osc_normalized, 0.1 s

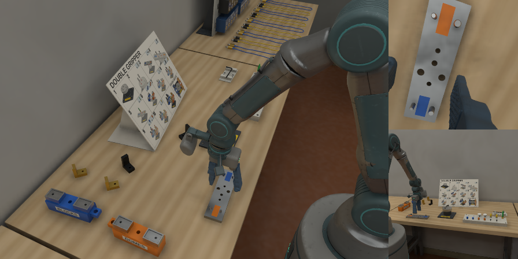R 448 58 921, 4 1 -100, 96 28 4, 67. Base. Camera 152 609 1695, 42 -61 -67, -81 -59 3

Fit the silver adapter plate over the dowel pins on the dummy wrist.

[-0.004, 0.000, -0.054, 0.000, 0.000, 0.000, -0.48, 0.000, 0.000, 0.000]
